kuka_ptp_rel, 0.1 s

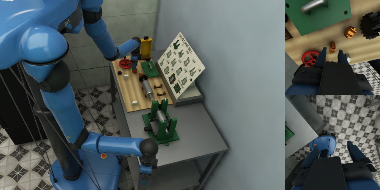R joints 8 0 110 0 -110 -8, 422 -266 222, 0 0 -100, 0 -100 0, 94. L joints 68 19 60 0 -79 -75, 250 639 82, 0 0 -100, -12 -99 0, 40. Torso joints 830. Base. Camera 404 -734 1253, -4 68 -73, 99 12 6

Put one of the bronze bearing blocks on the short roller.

L: PTP_REL {A1 -0.02, A2 0.63, A3 -2.47, A4 0.00, A5 1.84, A6 0.01}
